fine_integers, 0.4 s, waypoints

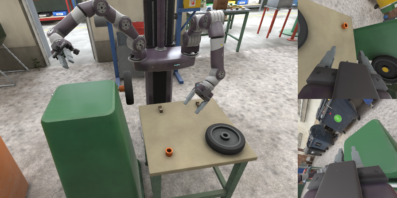R 442 -531 431, 87 36 -33, 9 -77 -63, 28. L 536 48 166, 38 -69 -61, -30 -72 62, 72. Base. Camera 1250 -263 769, -80 10 -59, 14 99 -3
44222,-53075,43125,-21239,3556,-13018,2750,53564,4847,16641,23004,-1782,6246,7170,0,0,0

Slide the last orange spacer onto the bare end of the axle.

48666,-44769,41232,-23329,139,-12059,3550,59658,12909,14614,24898,-3482,7052,7170,28,-44,8
